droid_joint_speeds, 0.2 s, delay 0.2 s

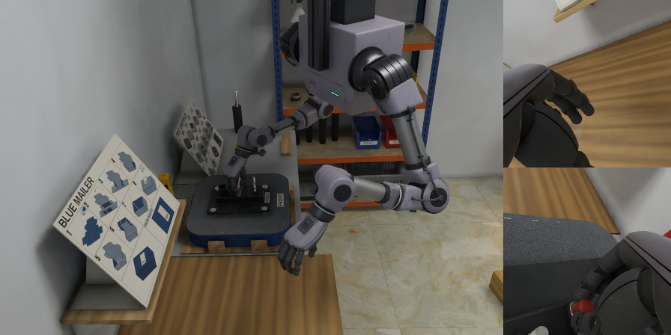R joints -32 12 119 20 -52 -12, 289 -282 146, -4 4 -100, 97 26 -3, 9, tips 14 34 124, 21 58 125, 5 58 125, -12 43 56, -28 40 51. L joints -14 25 134 16 -81 17, 389 330 322, 0 0 -100, -100 0 0, 60, tips 15 -9 125, 24 -85 126, 5 -85 125, -14 -85 122, -36 -85 110. Torso joints 632. Base. Camera 840 1069 1143, -35 -77 -52, -89 45 -7

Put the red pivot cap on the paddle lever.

[0.00, 0.00, 0.00, 0.00, 0.00, 0.00, 0.88, 0.005, -0.006, 0.000, 0.000, 0.011, 0.001, 0.000, 0.011, 0.001, 0.000, 0.000, 0.000, 0.000, 0.000, 0.000, 0.00, 0.00, 0.00, 0.00, 0.00, 0.00, 0.38, 0.000, 0.000, 0.000, 0.000, 0.000, 0.000, 0.000, 0.000, 0.000, 0.000, 0.000, 0.000, 0.000, 0.000, 0.000, 0.000, 0.000, 0.000, 0.00]
